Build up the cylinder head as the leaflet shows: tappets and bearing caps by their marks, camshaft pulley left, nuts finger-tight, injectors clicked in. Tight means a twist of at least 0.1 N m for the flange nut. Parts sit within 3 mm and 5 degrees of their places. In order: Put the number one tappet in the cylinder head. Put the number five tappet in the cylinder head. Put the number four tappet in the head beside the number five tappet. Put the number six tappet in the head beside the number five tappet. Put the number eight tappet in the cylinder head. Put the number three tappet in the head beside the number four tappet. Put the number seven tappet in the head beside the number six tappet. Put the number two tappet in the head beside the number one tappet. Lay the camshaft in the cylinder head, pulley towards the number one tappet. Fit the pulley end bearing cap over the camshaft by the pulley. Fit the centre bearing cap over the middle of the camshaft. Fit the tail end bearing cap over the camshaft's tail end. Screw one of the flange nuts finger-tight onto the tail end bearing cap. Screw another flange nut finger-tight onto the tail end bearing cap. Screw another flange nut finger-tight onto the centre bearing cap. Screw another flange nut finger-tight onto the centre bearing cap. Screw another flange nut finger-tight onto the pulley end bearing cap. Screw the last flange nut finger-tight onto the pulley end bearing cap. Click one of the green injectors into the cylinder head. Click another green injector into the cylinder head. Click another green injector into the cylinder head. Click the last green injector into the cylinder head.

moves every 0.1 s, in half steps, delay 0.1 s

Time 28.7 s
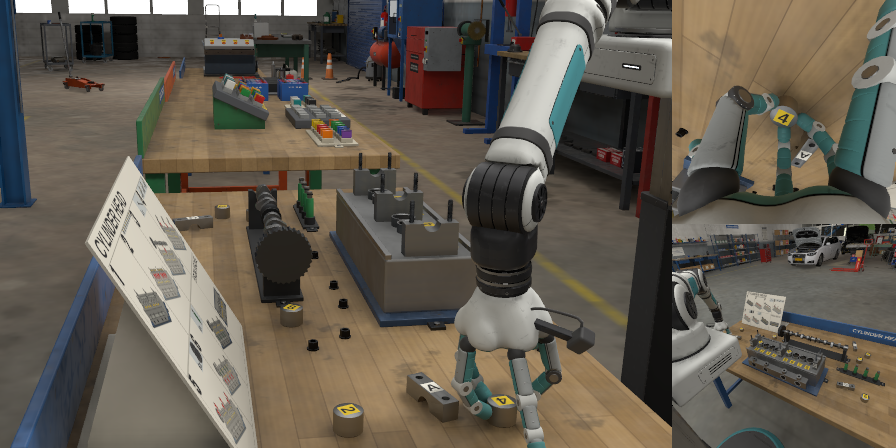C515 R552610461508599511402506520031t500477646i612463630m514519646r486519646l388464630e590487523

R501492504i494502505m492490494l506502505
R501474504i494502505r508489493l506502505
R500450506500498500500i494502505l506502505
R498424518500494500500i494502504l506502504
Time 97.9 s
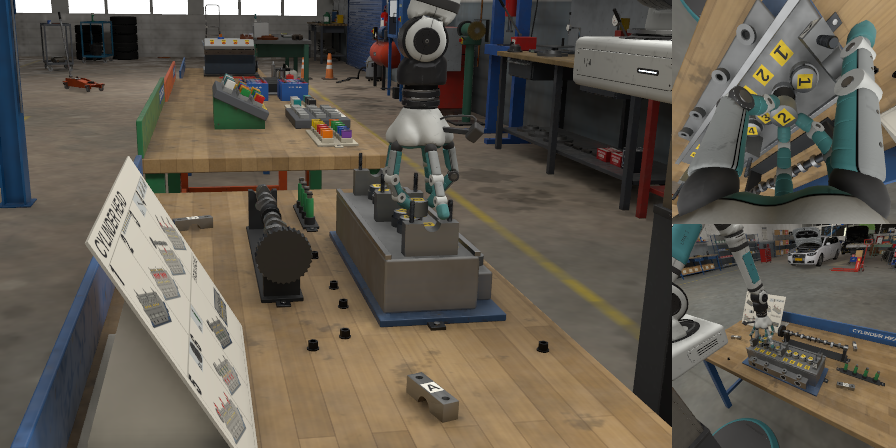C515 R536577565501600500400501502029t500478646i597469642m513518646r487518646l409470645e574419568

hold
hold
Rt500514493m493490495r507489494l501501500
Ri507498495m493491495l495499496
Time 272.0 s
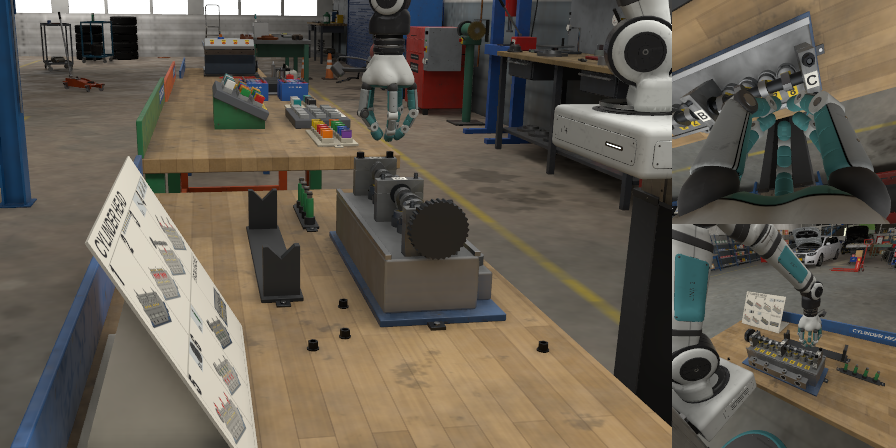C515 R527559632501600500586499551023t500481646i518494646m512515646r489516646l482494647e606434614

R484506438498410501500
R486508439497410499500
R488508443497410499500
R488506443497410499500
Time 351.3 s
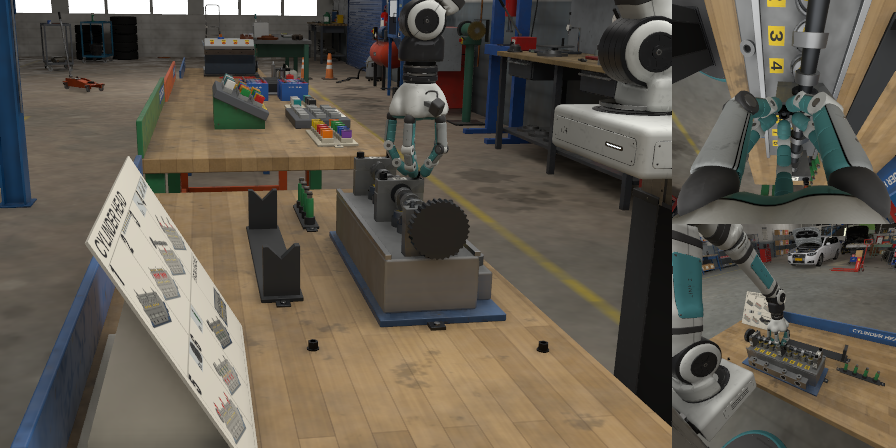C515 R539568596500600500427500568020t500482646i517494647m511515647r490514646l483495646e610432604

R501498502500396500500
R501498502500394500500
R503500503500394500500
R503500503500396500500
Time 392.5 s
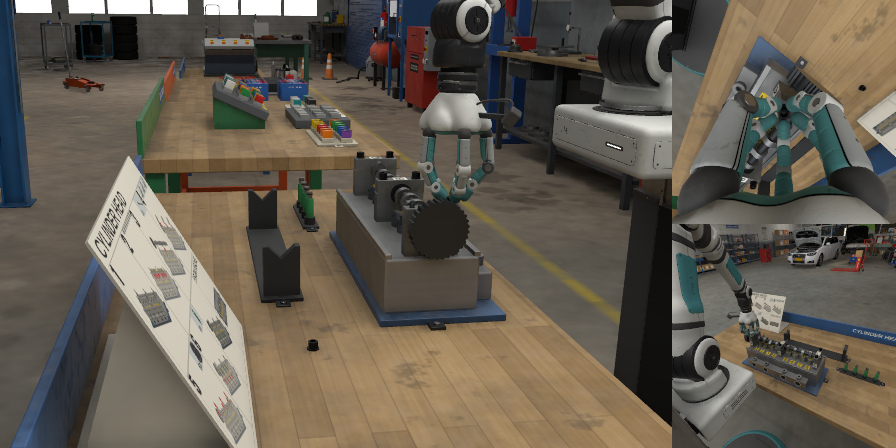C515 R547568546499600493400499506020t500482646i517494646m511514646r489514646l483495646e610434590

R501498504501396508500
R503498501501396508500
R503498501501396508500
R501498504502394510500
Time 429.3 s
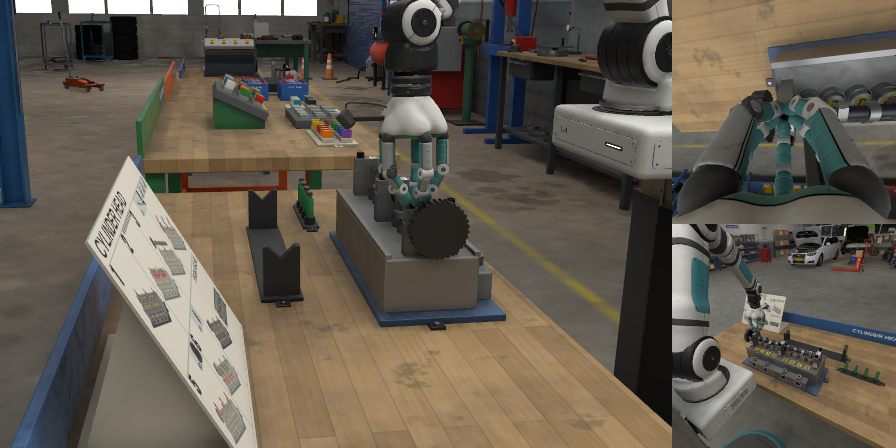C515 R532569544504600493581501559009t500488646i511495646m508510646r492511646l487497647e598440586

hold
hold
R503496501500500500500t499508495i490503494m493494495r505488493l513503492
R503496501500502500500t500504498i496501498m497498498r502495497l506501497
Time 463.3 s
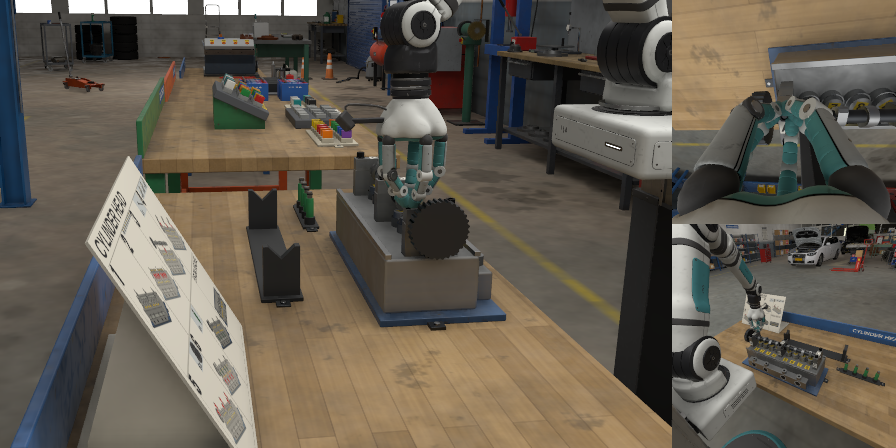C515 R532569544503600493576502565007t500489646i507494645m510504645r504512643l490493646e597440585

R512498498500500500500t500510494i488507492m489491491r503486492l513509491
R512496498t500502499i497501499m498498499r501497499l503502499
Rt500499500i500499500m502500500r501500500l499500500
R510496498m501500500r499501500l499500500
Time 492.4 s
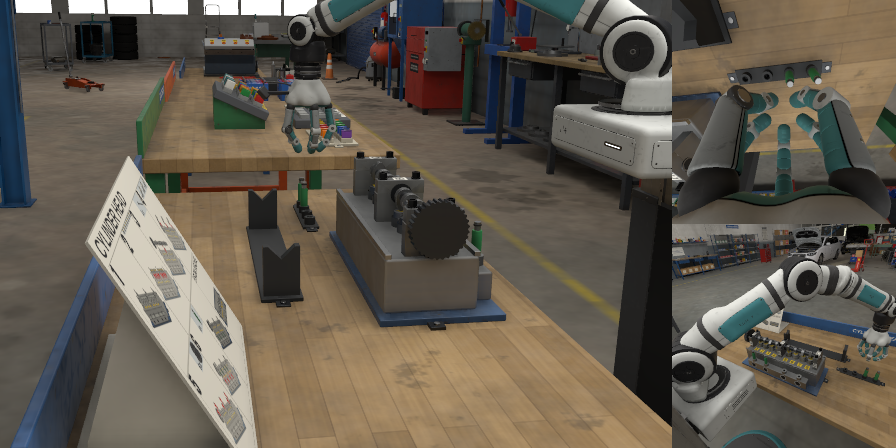C515 R487578696501600499578500563034t500475647i524492647m514520647r485520647l476492646e568478648

R499544503
R502520499
hold
R501498497
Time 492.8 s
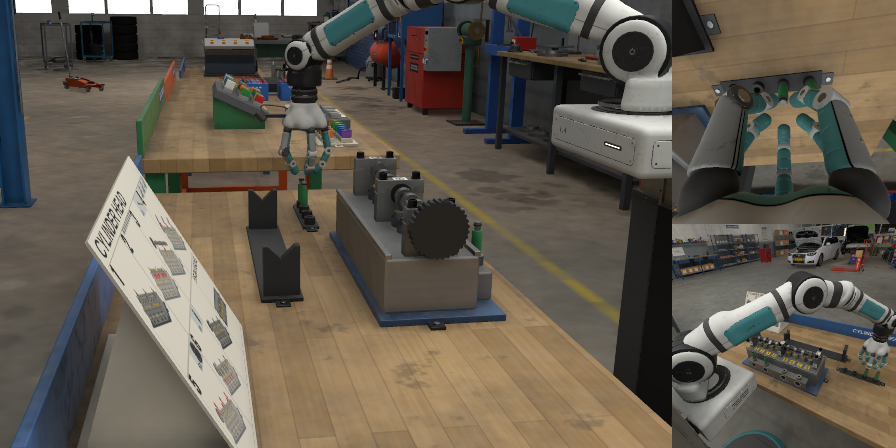C515 R485589698500600500578500563034t500475647i524492647m514520647r485520647l476492646e566485650

hold
hold
hold
R503496497
R505496496
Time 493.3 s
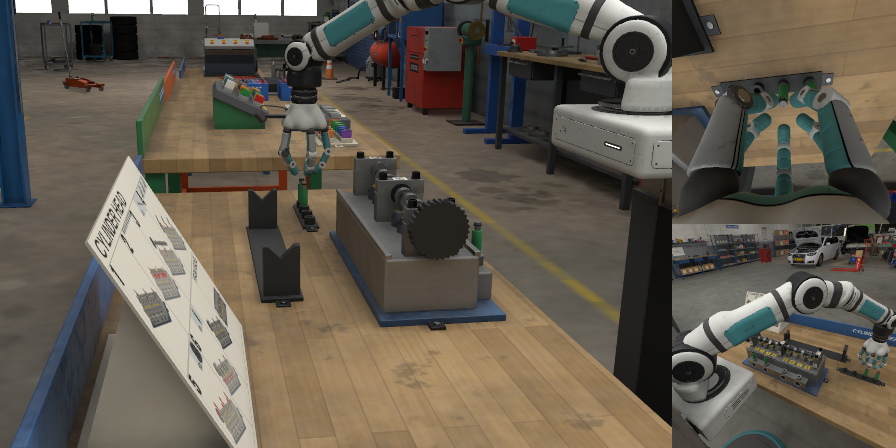C515 R485589698500600500578500563034t500475647i524492647m514520647r485520647l476492646e566486650

R505496496
hold
hold
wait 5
R501512497t500501500i499501500m500499500r501499500
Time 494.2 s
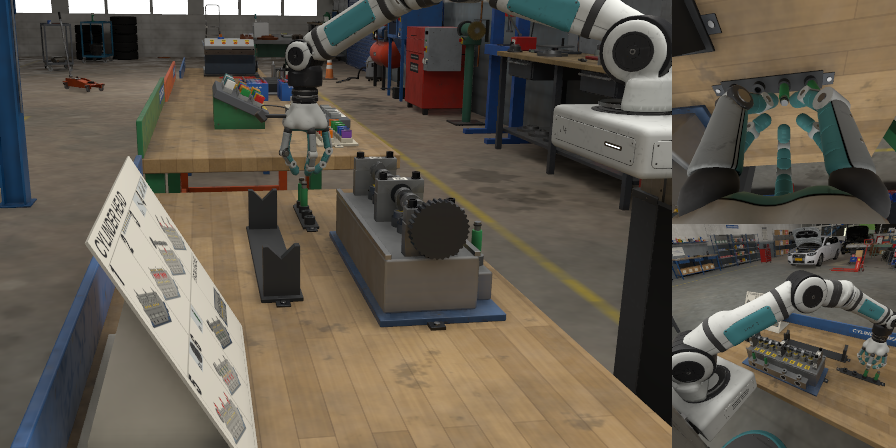C515 R486589698500600500578500563034t500475647i524492647m514520647r485520647l476492646e566485650

R501526497t500504500i496502500m498497500r503496500l503501500
R502530499t500505500i495502500m497496500l504501500
R502524499t500505500i495502500m497496500r503496500l504501500
R504520499t500505500i494502500m497496500r503495500l504502500
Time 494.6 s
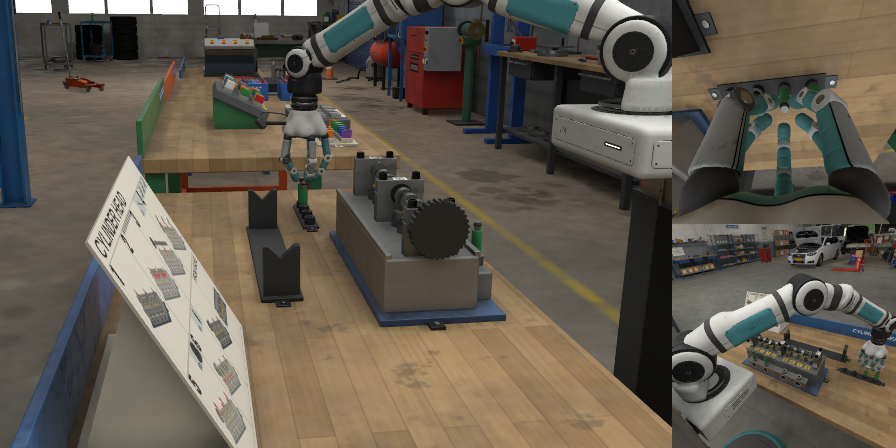C515 R485594698500600500578500563028t500478647i521493647m513518647r487518647l478493646e565487650

R502516499t500505500i494502500m497496500r503495500l504502500
Rt500505500i494502500m497496500r503495500l504502500
Rt500505500i494502500m497495500r504495500l505501500
Rt500505500i494502500m497495500r504495500l505501500
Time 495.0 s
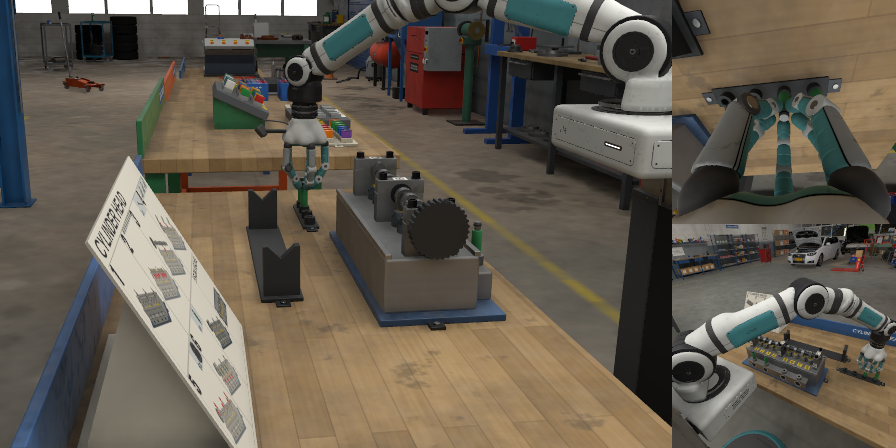C515 R486598698500600500578500563017t500484647i515496647m510514647r490513647l482495647e564490651

Rt500505500i494502499m497495499r504495499l505501500
Rt500505500i492502501m496495499r504495499l505502500
Rt500500499i498500499m496495500r501499499l505502500
Rm499499500l506502500
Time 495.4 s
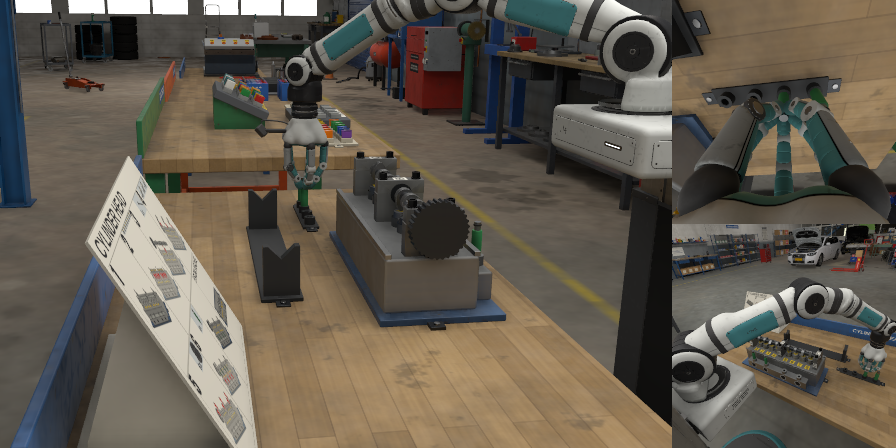C515 R485597698500600500578500563009t500488647i511497648m507510647r492510648l487496647e564490651

R503496497t500506497i490503495m496495496r506493496l506502497
R501478497t500514493i479507489m490487489r512485489l515505489
R503452497t500520489i471510481m485479482r516478482l523508482
R507422491t500516491i475508484m488482486r514481485l520506486
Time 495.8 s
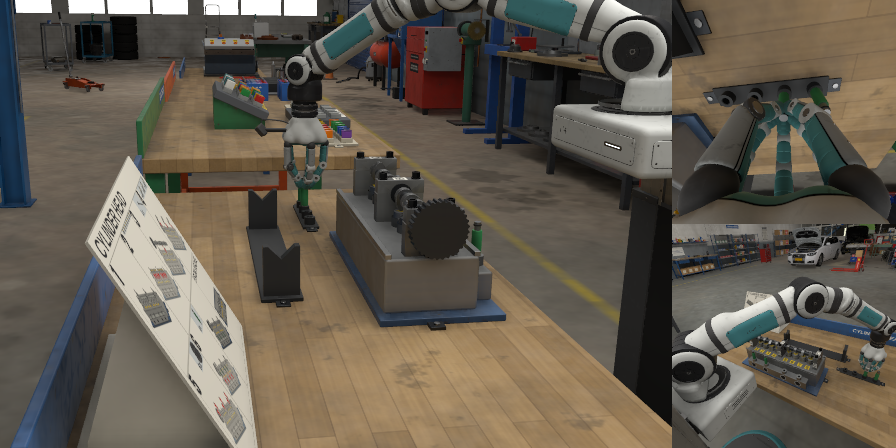C515 R485596698500600500578500563006t500489647i510497649m506509647r493509648l489497648e564489650

R515402482
R527398469i475507483m488481485r515480484l520506486
R539406454
R549418442499502498500
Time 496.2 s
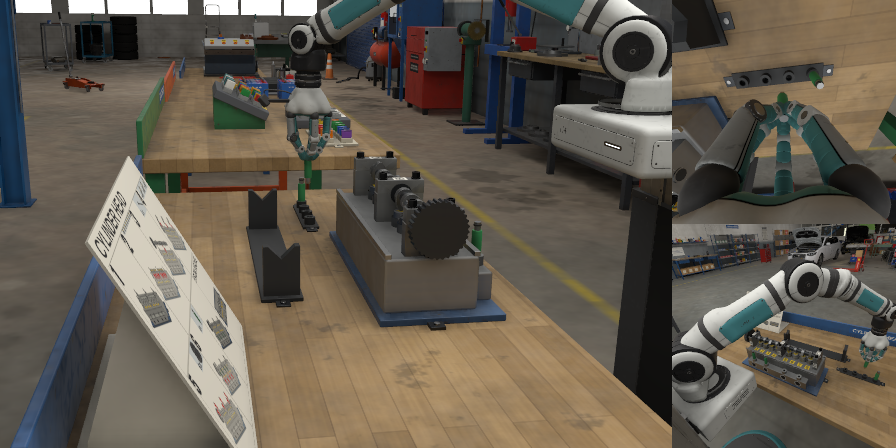C515 R487580695499600500578500563005t500490647i509498649m506509647r493509648l489497647e570474647

R555430433t500517490i472508481m486479483r517479482l522507484
R558442426t500519488i470509478m485477480r518477479l525508481
R563450422t500520487i469509477m484476479r519476478l526508480
R566458418
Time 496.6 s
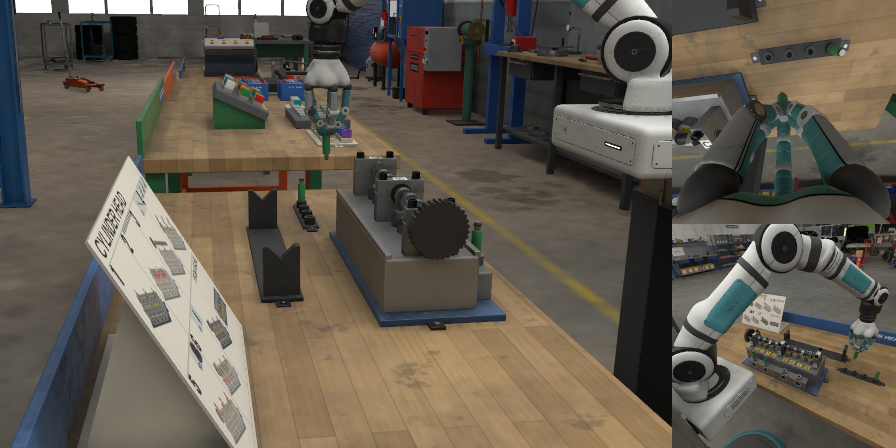C515 R499563681500600500578500562005t500490647i509498649m506509647r493509648l489497647e580455637

R568462418
R568466418500502500500
R568470418
R568472418
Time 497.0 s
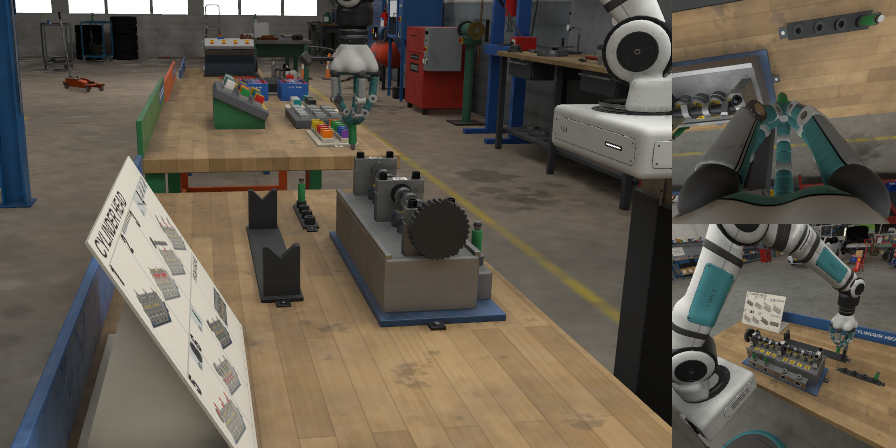C515 R512555665500600500578500562005t500491647i509498649m505508647r493509648l490497647e594441626

R568472418
R567476416
R567482416
R570490417497502499500
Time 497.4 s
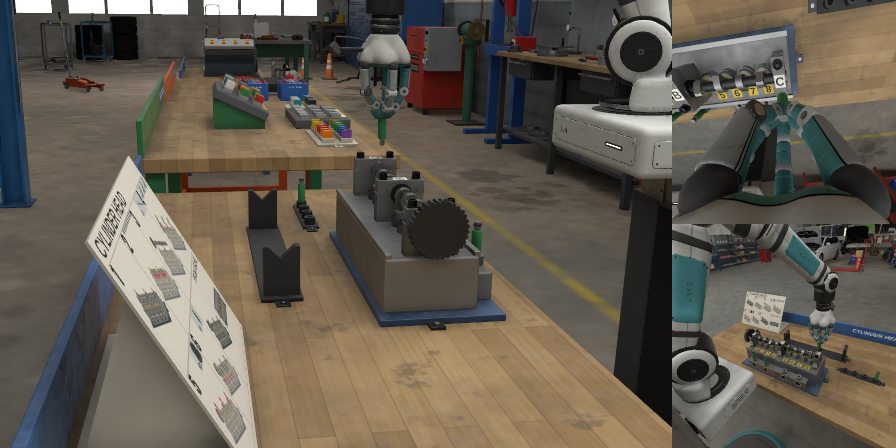C515 R528549645499600501579500561005t500491647i509498649m505508647r493509648l490497647e610433616

R570498417
R568510418
R565526421499500498500
R556550431
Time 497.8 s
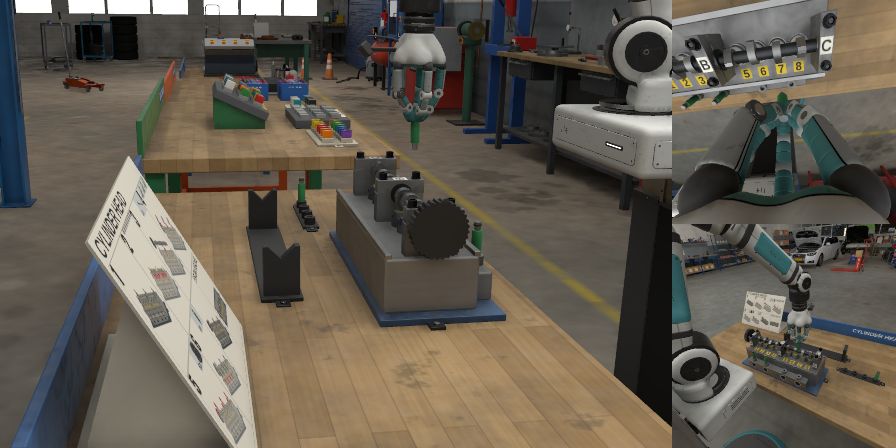C515 R542549627499600500580500561005t500491647i509498649m505508647r493509648l490497647e625429609

R546570445
R531584463
R518586481
R508570493
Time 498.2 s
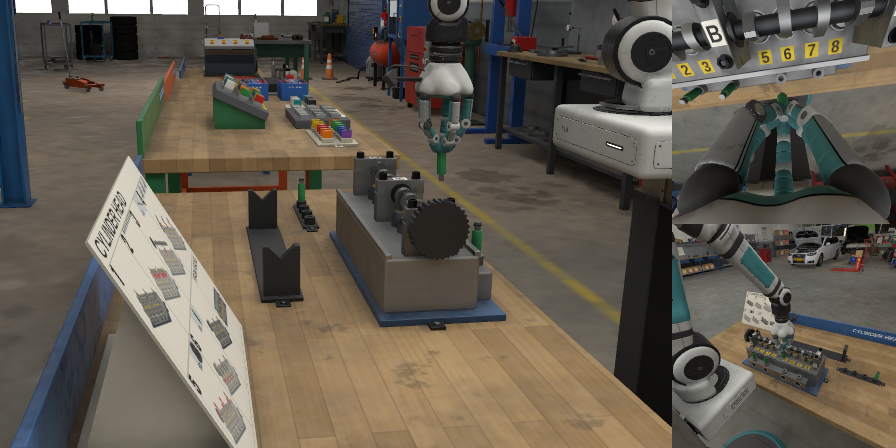C515 R552563614500600501580500561005t500491647i509498649m505508647r493509648l490497647e624429608

R504546499
R501522502
hold
hold
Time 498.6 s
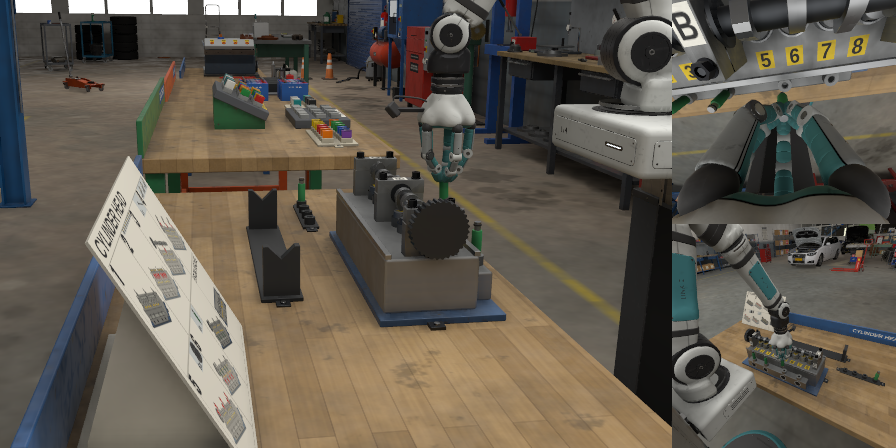C515 R553574613500600500580500561005t500491647i509498649m505508647r493509648l490497647e615431609

hold
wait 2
R501500504
hold
hold
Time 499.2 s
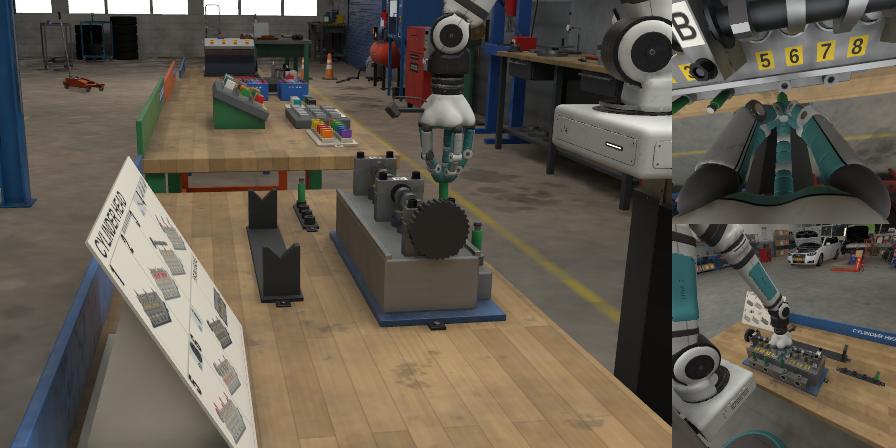C515 R553575614500600500580500561005t500491647i509498649m505508647r493509648l490497647e615431609

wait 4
Rm485475478l525509480
hold
R499504503
R496516506
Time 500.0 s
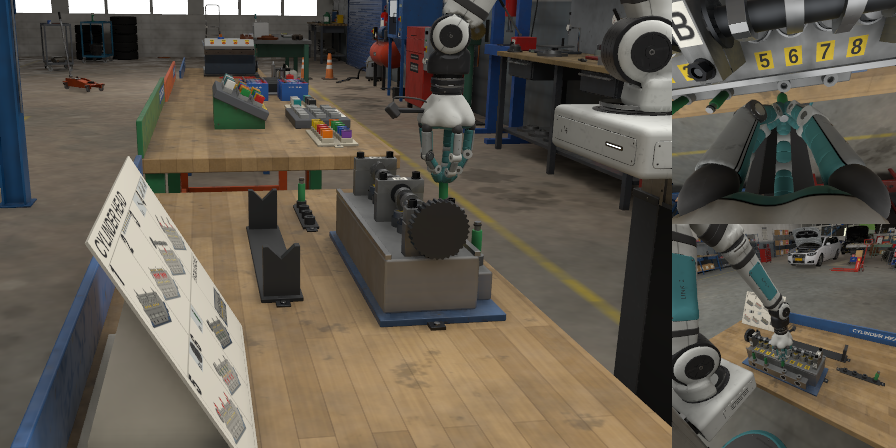C515 R553575614500600500580500561005t500491647i509498649m506508647r493509648l490497646e615431609

R494526506
R495526504
R501524502
R503522501
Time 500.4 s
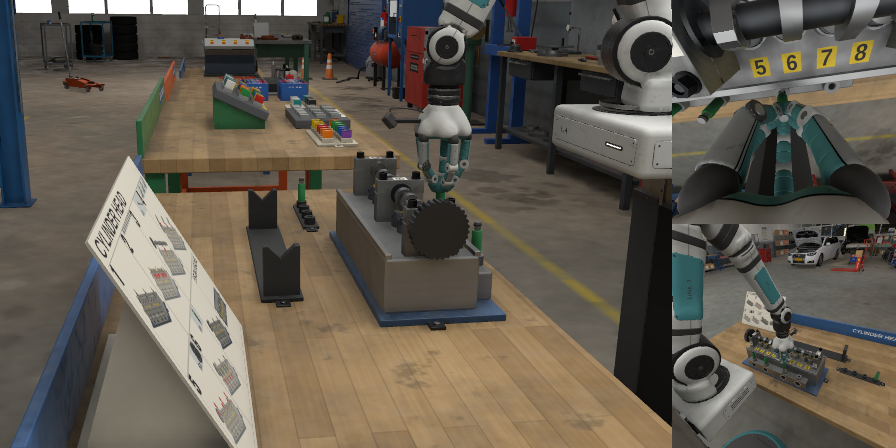C515 R552580615500600500580500561005t500491647i509498649m506508647r493509648l490497646e609433609

R503522501
R501522502
R501522502
R501522502i469510476m484477479r518476478l526508480
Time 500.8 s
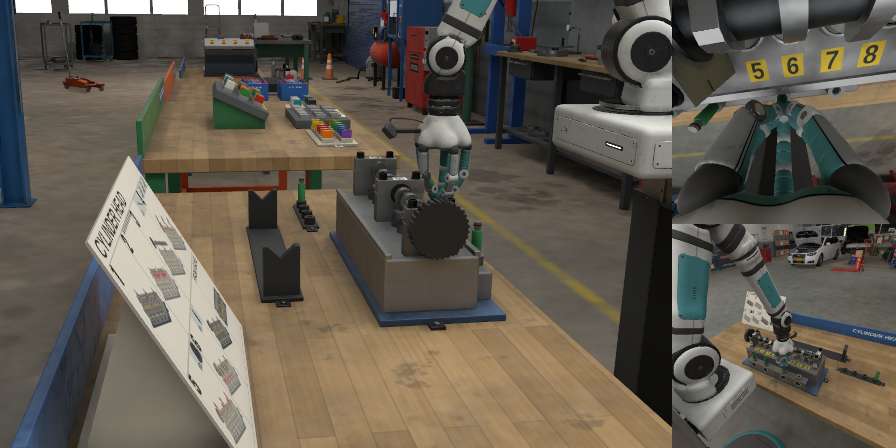C515 R553584614501600500580500561004t500490647i508498649m505508646r493508648l489497647e604434610

R498524505
hold
R498520505500502500500
R498512505
R499504504
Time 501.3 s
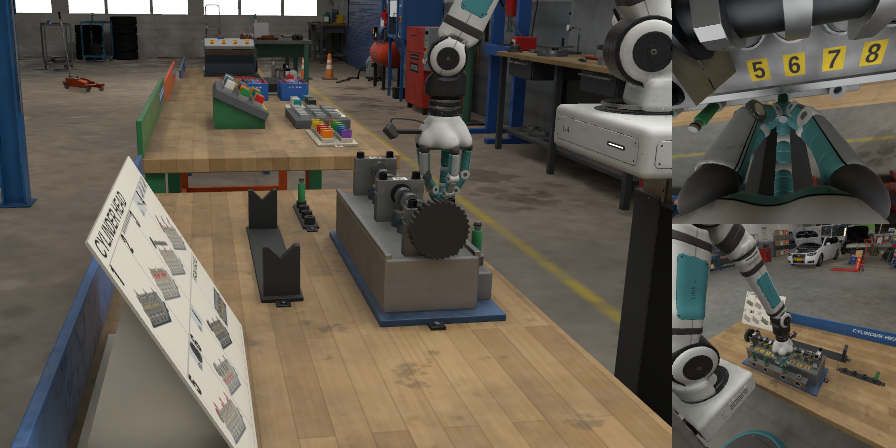C515 R553584614500600500580500560004t500490647i508498649m505508646r493508647l489497647e604434610

R498498505
R498494505
hold
hold
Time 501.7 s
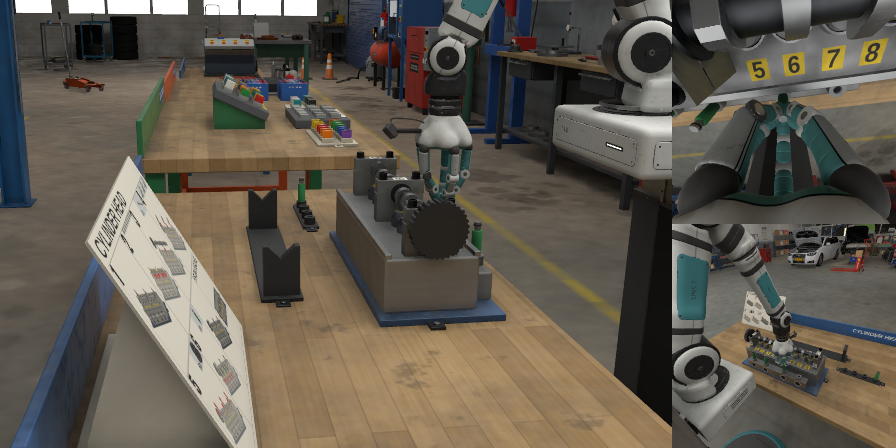C515 R553584614500600500580500560005t500490647i508498649m505508647r493509648l489497647e605434610

hold
R498496505t500512493i482505489m491487490r511485489l516505490
R498498505t500501499i498501499m499499499r501498499l502501499
Rt500499500i501500499m501500500r500501500l499500500
Rm501500500
Rt500500499i501499498m501500499r500500499l500500499
R499496503t500499499i501499499m501501499r500500499
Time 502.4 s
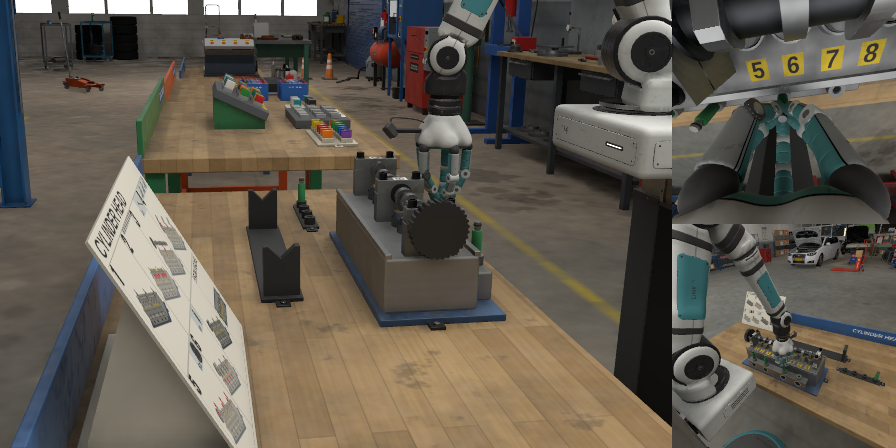C515 R552584614500600500580500560009t500488648i510498649m506510647r491511649l486496648e605434610

R499478503t500496500i504498500m502504500r499503499l498499499
R498452505t500493499i508496499m505506500r498506498l494497498
R491424516t500491500i510496499m506508500r496508497l490496498
R483410530t500490500i511496499m507508500r495508499l489496500
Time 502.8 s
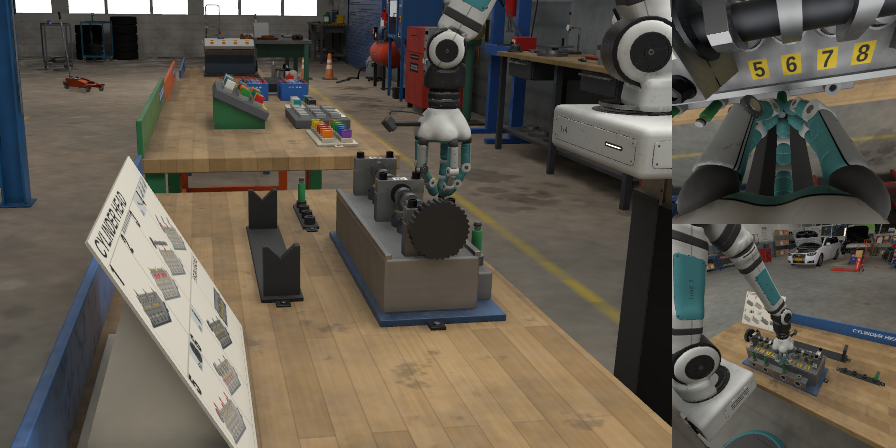C515 R552579615500600500580500560015t500485647i513497648m508512646r490513647l484495647e609433610

R467420550r496505500l494498501
R453438568l499499501
R443462583t500499500i502499500
R437482589l501500500
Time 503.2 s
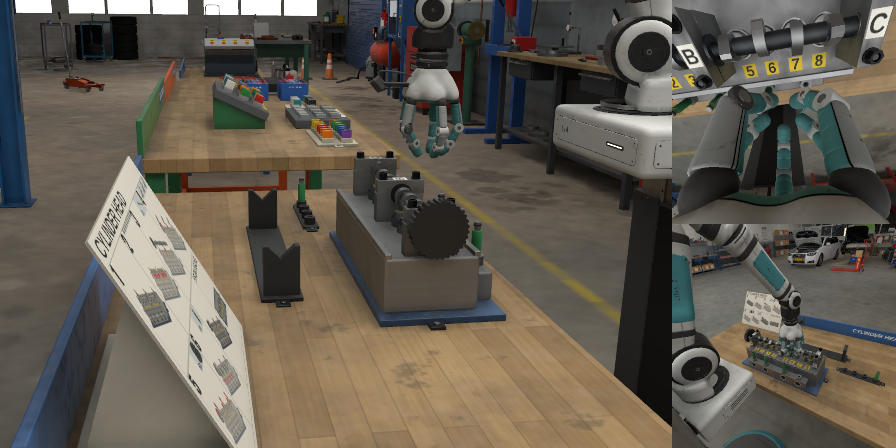C515 R547564622500600500580500560033t500475647i523493647m514520646r485520646l475492646e618430611

R435500592
R437510591
R439516590
R438522588501502502500
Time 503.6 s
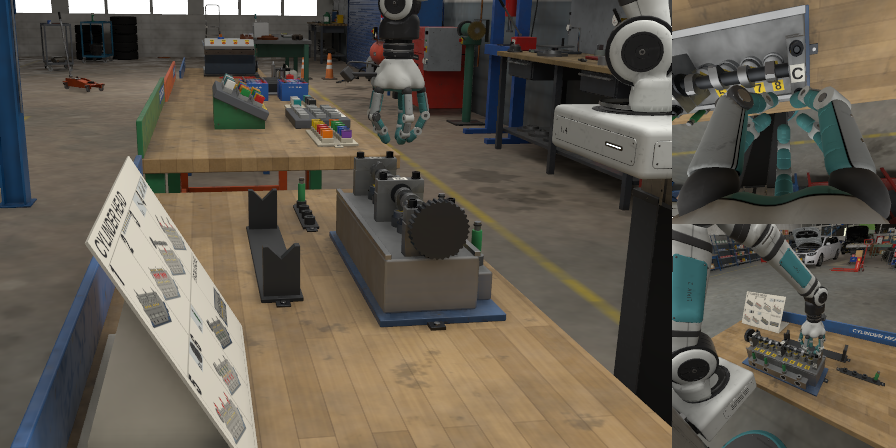C515 R531561644500600500580500560034t500475647i524492647m514520647r485520646l476492647e606434618

R438526588
R438526588
R438526588
R440526588
